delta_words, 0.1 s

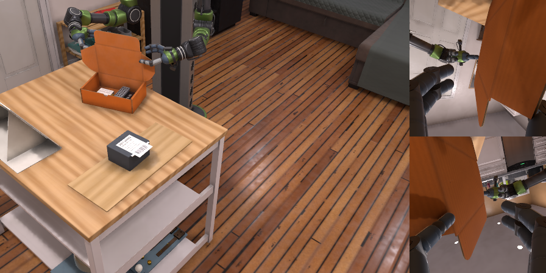R -439 848 1689, 86 17 -49, 51 -17 84, 65, tips 0 -41 145, 12 41 147, -12 41 147. L -214 848 1604, -96 17 21, -18 17 -97, 66, tips 0 42 146, 12 -41 147, -12 -41 146. Base. Camera 1051, 4 63 78, 100 -6 0

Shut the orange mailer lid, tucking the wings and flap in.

R right 3 near 2 open 1t500499500i500500500m500500500 L left 2 down 1 away 1 tipaway 0 close 1t500500499i500500500m500500500 B500500500
